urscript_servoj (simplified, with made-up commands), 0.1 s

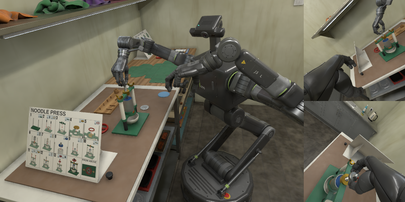R joints 131 55 -97 99 108 -70 6, 513 -209 284, -1 -1 -100, 77 64 -1, 23, tips 16 28 124, 24 65 125, 6 66 125, -10 40 60, -21 40 54. L joints 127 69 -72 108 111 -73 7, 440 235 385, 22 -20 -95, -71 64 -30, 66, tips 15 -6 124, 24 -87 125, 7 -88 125, -10 -41 66, -21 -39 60. Torso joints 189. Base. Camera 831 822 736, -36 -80 -48, -88 46 -10
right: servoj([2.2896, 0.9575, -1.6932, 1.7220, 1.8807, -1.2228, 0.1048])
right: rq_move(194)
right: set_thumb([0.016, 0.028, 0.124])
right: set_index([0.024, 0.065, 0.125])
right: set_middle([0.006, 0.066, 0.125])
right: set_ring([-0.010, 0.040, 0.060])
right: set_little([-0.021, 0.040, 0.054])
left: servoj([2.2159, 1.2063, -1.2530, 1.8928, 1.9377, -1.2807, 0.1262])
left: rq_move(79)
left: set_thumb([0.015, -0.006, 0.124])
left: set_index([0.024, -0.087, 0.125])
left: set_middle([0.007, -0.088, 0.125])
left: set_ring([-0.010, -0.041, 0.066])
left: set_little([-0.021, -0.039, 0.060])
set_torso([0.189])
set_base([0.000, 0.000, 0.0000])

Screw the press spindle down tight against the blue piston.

right: servoj([2.3826, 0.9256, -1.7718, 1.8442, 1.6264, -1.2839, 0.7123])
right: rq_move(234)
right: set_thumb([0.017, 0.044, 0.119])
right: set_index([0.023, 0.058, 0.123])
right: set_middle([0.005, 0.056, 0.121])
right: set_ring([-0.010, 0.041, 0.057])
right: set_little([-0.021, 0.040, 0.053])
left: servoj([2.2149, 1.2063, -1.2539, 1.8928, 1.9367, -1.2803, 0.1261])
set_base([0.000, 0.000, -0.0006])
